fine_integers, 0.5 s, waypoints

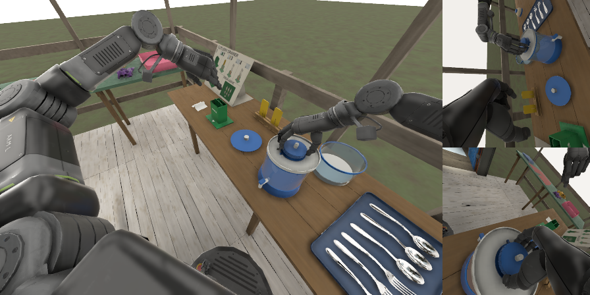R 487 -51 204, -1 0 -100, 4 100 0, 67, tips 15 7 125, 21 88 126, 4 89 125, -12 84 121, -27 86 109. L 549 288 332, 61 -3 -80, 4 100 0, 45, tips 15 -6 125, 15 -87 126, 6 -44 74, -10 -41 65, -22 -39 60. Base. Head 24 45. Camera 96 34 576, 60 29 -75, 40 -91 -2
48681,-5125,20368,-634,-31270,-2,6698,1513,680,12456,2125,8819,12564,417,8937,12491,-1238,8382,12135,-2717,8614,10883,54903,28795,33175,520,24903,-226,4451,1539,-594,12466,1475,-8724,12569,623,-4365,7392,-983,-4074,6545,-2172,-3863,5972,0,0,0,4173,7857

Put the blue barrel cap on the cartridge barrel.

48485,-4702,20050,-11866,-28901,-162,5216,1597,2755,12321,2034,7884,12564,427,8168,12426,-1205,8185,12146,-2706,8604,10884,54939,28801,33152,520,24908,-214,4448,1537,-577,12467,1479,-8770,12568,624,-4377,7383,-985,-4084,6471,-2152,-3863,5974,-5,14,3,4173,7857
